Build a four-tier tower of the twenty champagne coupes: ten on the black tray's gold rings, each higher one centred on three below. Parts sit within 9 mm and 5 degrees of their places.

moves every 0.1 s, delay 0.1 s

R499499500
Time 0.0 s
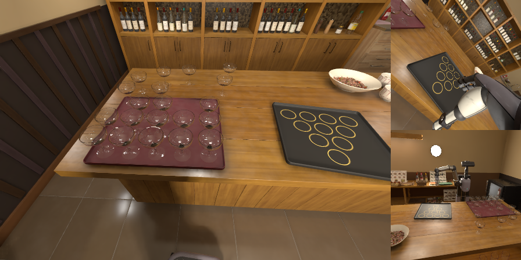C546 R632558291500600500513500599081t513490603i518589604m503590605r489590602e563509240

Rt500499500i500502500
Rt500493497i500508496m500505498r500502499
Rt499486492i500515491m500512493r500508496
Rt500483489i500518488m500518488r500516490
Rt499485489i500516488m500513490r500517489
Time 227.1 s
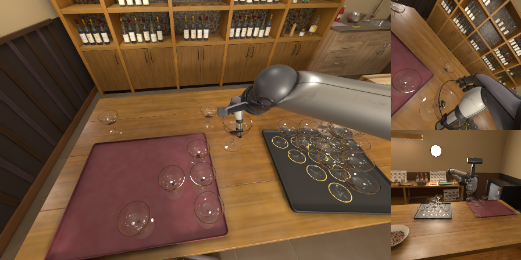C546 R536576332500600500498500600081t509491603i519590604m503589603r489586601e590531254

R569494526500516500500e514513493
R569493526500515499500e512512495
R568493526500515499500
R569493526500515499500
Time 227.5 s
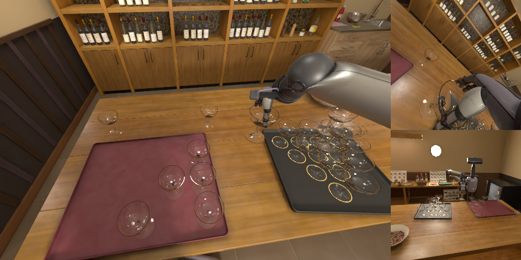C546 R555575339499600500512500599081t509491603i519590604m503589603r489586601e593534252

R569494526500515499500
R569494526500515499500
R569494526501515499500e499508512
R569493526501515499500e497508516
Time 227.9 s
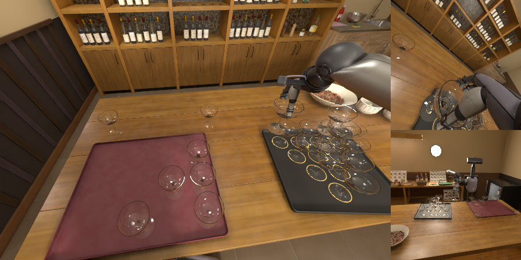C546 R580573348500600499530501595081t509491603i519590604m503589603r489586601e594537254

R568494525501515499500e495509520
R566496525500515499500
R561500523500514499500
R549505519500512499500
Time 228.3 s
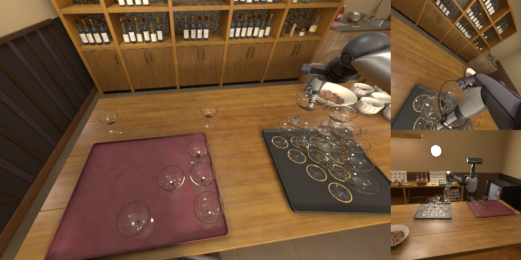C546 R599572356500600499544501590081t509491603i519590604m503589603r489586601e593539259

R536509514501509499500
R520508508
hold
hold
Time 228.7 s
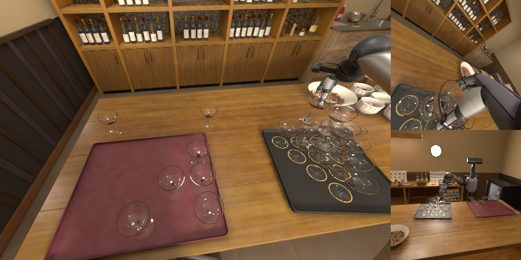C546 R611575360500600500552500585081t509491603i519590604m503589603r489586601e590542265

hold
hold
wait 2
R497498498
hold
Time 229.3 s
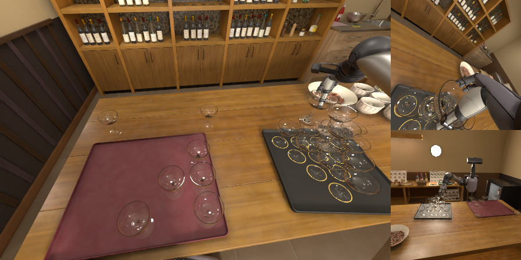C546 R611575360500600500552500585081t509491603i519590604m503589603r489586601e590542266

hold
hold
hold
R499505498501500501500
R499512496502500501500
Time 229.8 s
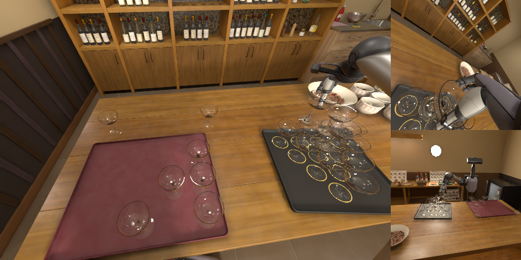C546 R611575360500600500552500585081t509491603i519590604m503589603r489586601e590542266

R500519495
R501523495
R502524496
R503523496
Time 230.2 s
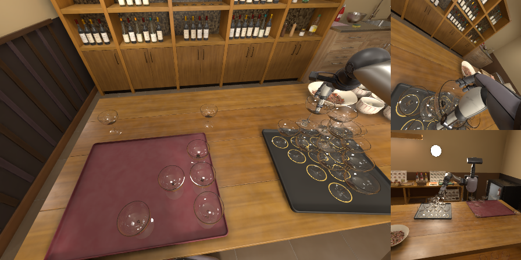C546 R612582359499600502552499585081t509491603i519590604m503589603r489586601e593544263

R503520496
R502515497
R501510497
R500506498
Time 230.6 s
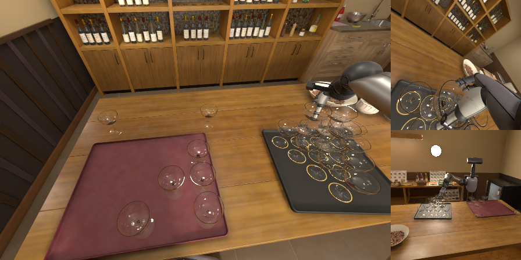C546 R613588358499600502552499585081t509491603i519590604m503589603r489586601e595545262

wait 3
Rt500506501i500499500m500497500r500498500
Rt499500500i500499500m500499500r500499500
R499499500t500499499i500501499m500502499r500502500
R499498500t500498499i500504498m500503498r500503500
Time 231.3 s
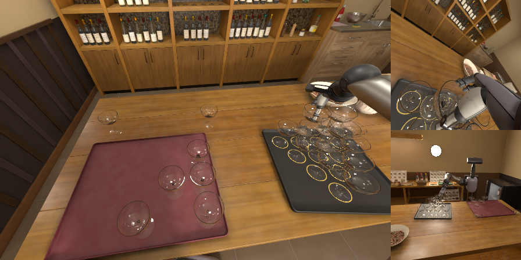C546 R613589358499600502552499585081t509489603i519589604m503589603r489586601e595546262

R499497500t500497498i500507496m500505497r500505500
R499495500t500492496i500509495m500507497r500510497
R498488501t502492496i500509494r501510496e499500501
R494482502501500500500t503495498i499505497m500503501e498498502
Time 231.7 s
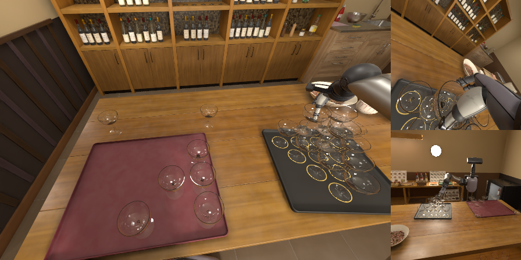C546 R613587358499600502552499585081t509483599i518595602m503596599r489595599e595546262

R486479504501500501500t504498500i499502498r501503498
R475481508502500503500t505499500m500500501
R459486514504501506500t502500500
R446493520506501509500t499500500m500501500
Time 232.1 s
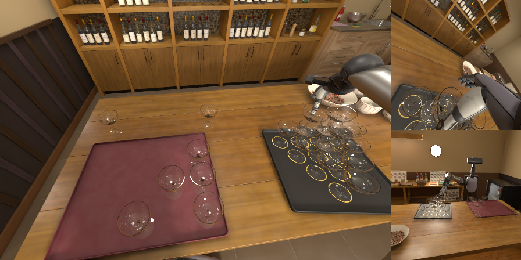C546 R609582360498600503552499585081t514481599i518597600m503597601r490598597e594545263

R436502524507501512500t499500500
R432509525508501513500t499500500e488501515
R432515525508501514500
R431518525509501514500
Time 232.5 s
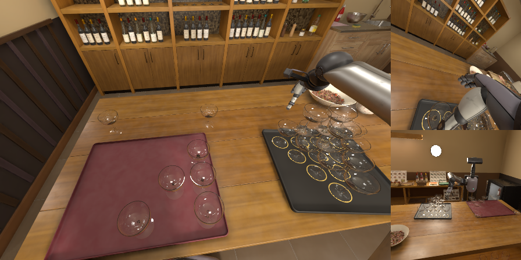C546 R590583368486598511554499584081t513481599i518597600m503598601r490598597e590543267

R431519526509501515500
R431520525509501515500
R431520525509501514500e481507523
R431520525509501514500
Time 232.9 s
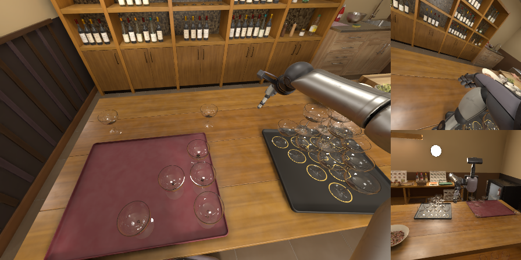C546 R568589377471594520555499584081t513481599i518597600m503598601r490598597e585543273

R431519525509501514500
R431520525509500514500
R431520525509501514500e469514526
R432521525509501514500e466516526
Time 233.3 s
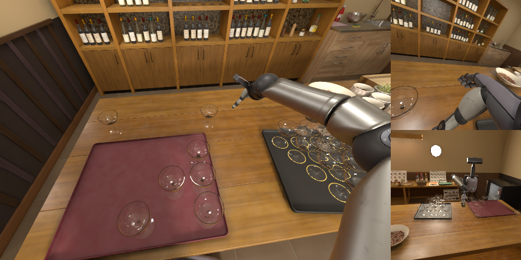C546 R544596386456585530556500583081t513481599i518597600m503598601r490598597e575547283

R434524524509501514500e464519525
R438525523509501513500e462520524
R448524518508501511500
R460519513506500508500
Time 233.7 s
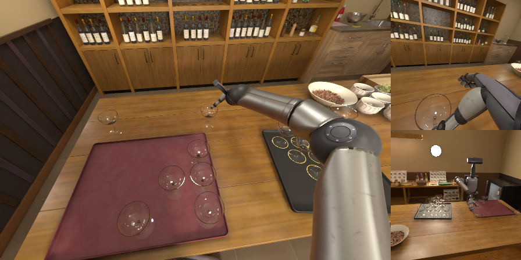C546 R524604394445575537557500582081t513481599i518597600m503598601r490598597e563553290

R475511507504500505500
hold
hold
hold
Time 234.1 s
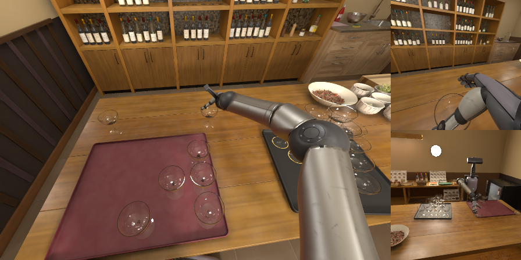C546 R518607396442571540557500582081t513481599i517597600m503598601r490598597e559556292

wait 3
R500499499
hold
hold
R500503499
R500509499
R500519499
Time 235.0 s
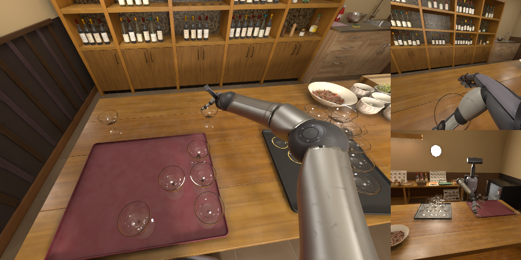C546 R518607396442571540557500582081t513481599i518597600m503598601r490598597e559556293

R500527499
R499528499
R499524499
R499514499
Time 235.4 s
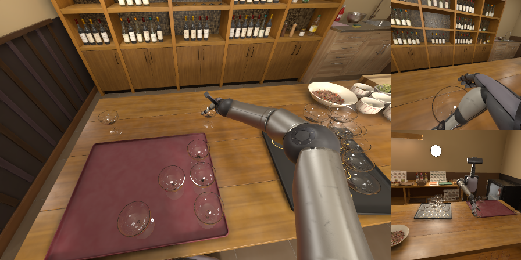C546 R518615396442571540557500582081t513481599i518597600m503598601r490598597e558559294

R499507499
hold
hold
hold
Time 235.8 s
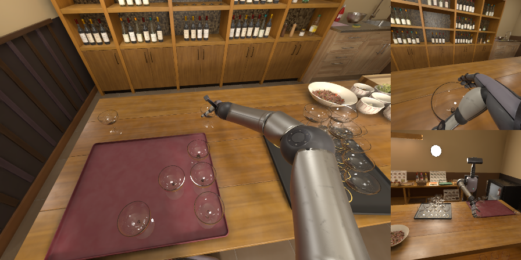C546 R518618396442571540557500582081t513481599i518597600m503598601r490598597e558561294

hold
Rt502503502i501497502m500495502r499495502
Rt502509504i501495502m500495501
Rt499505502i501495502m500495501r499495502
Rt497511503i500495502m500495501r500495502
Rt495512503i500495502m500495501r500495502
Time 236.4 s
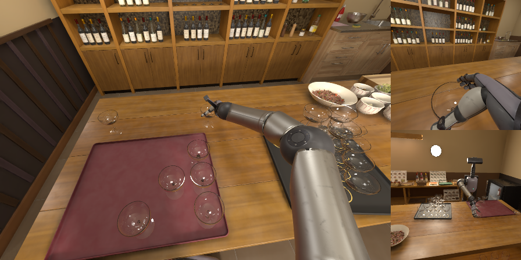C546 R518618396442571540557500582081t514487602i518593602m503593602r489594599e558561294

Rt493511503i500495502m500495501r500495501
Rt492511502i500495502m500495501r500495501
Rt493511502i500495502m500495501r500495501
Rt496514502r500495501
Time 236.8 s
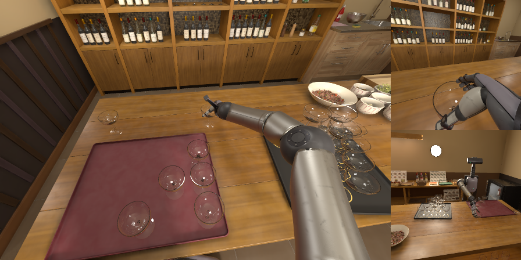C546 R518618396442571540557500582081t507492603i519590603m503590603r489587601e558561294

Rt500513502r500495501
Rt503513502r500495501
Rt505508502i499494501m500493500
hold
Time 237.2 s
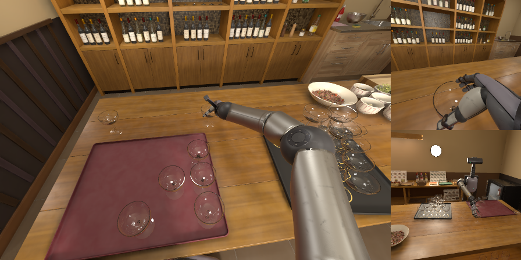C546 R518618396442571540557500582081t508494604i519590603m503590603r489584602e558561294

hold
hold
hold
R498499498
hold
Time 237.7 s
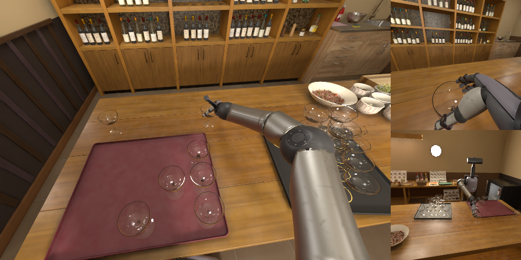C546 R518618396442571540557500582081t510492604i519589603m503589602r488583602e558561294

hold
hold
R499492498
R500483498
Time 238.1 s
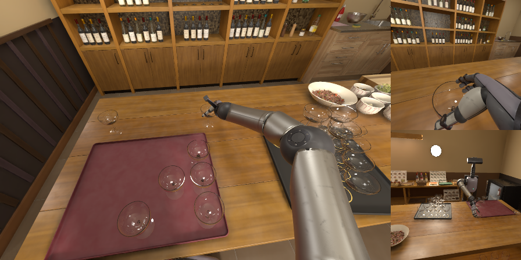C546 R518618396442571540557500582081t510492604i519589603m503589602r488583602e558561294

R505472496
R513464493500501500500
R526460486500502500500
R539458480e537471477
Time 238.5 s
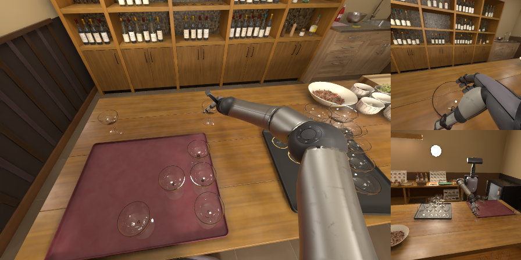C546 R520610395442571540557500582081t510492604i518589603m503589602r488583602e560557293

R549458475500503500500
R554457473500503500500
R555457472500503500500
R555457472500503500500
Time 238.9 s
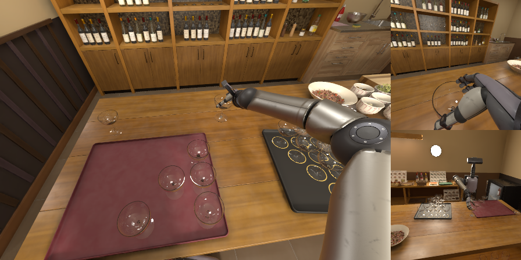C546 R535597388443571542560500580081t510492604i518589603m503589602r488583602e571548285

R555457472500503500500
R555457472500503500500e539492460
R555456472500503500500
R555456472500503500500
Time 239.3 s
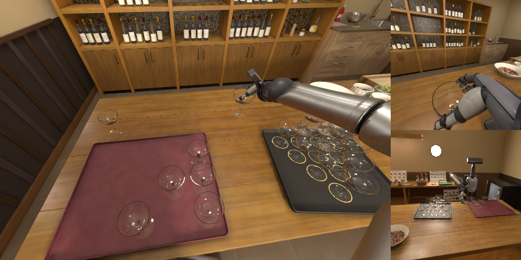C546 R553584380445571545563500578081t510492604i518589603m503589602r488583602e584542273

R555456472500503500500
R555456473500503500500
R555457473500503500500
R555457473500503500500e520508471
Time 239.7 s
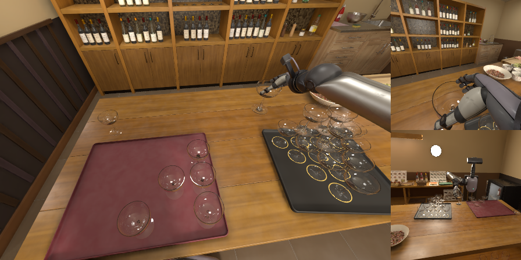C546 R573569371447570547566500575081t510492604i518589603m503589602r488583602e595542258

R555461473500503500500
R555467472
R558477471500503500500
R561486470500503500500
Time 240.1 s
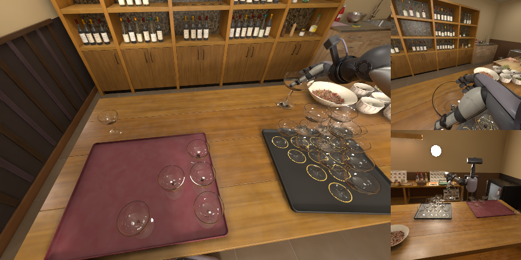C546 R589559364448570548568500574081t510492604i518589603m503589602r488583602e599544252

R565494469499503500500
R566498468500503500500
R567499468500503500500
R567499467500503499500
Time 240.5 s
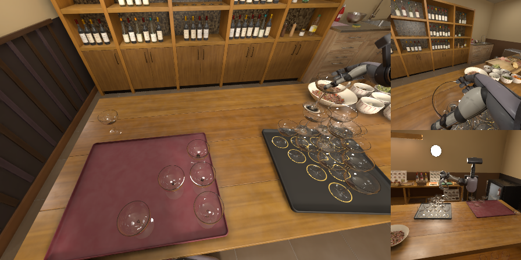C546 R609557354449570550570500571081t510492604i518589603m503589602r488583602e604548245

R567499467500503499500
R566499467500503499500
R565499468500504500500
R561501470
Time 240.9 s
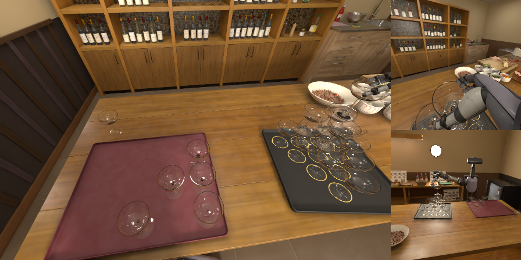C546 R631557344451570551572500569081t510492604i518589603m503589602r488583602e606552241

R550507475500503500500
R538515481
R525530487500503499500
R516542491e509523489
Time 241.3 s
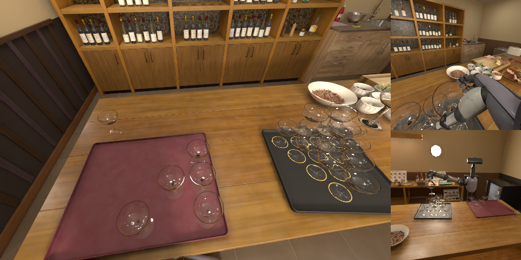C546 R647560337452570553574500567081t510492604i518589603m503589602r488583602e606553242

R510544494499503500500
R506537496
R502523497
hold
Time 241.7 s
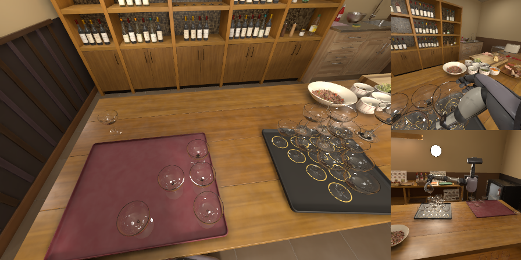C546 R651573335454571553576500565081t510492604i518589603m503589602r488583602e609560239

R498504499
hold
hold
hold
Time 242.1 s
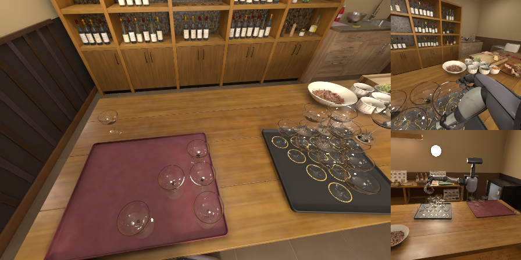C546 R651575335454571553576501565081t510492604i518589603m503589602r488583602e609561238

hold
hold
R498498500
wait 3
R498506500500500499500
R497513501499500498500
R496521501
